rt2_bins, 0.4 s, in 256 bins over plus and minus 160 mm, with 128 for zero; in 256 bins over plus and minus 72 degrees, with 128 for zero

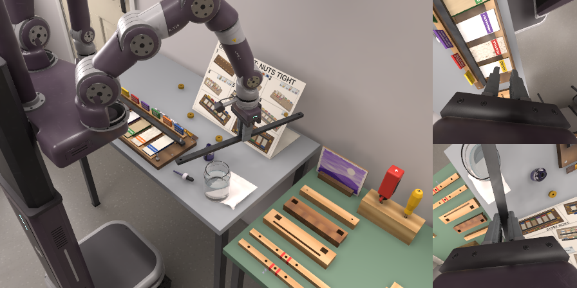R 418 -388 1007, 1 0 -100, 28 96 0, 18. L 252 222 966, -1 0 -100, -88 48 1, 25. Base. Camera -330 -969 1828, 54 50 -68, 70 -72 2

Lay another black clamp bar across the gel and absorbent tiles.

0 87 205 111 128 128 99 255 128 213 145 127 128 95 188 128 128 128
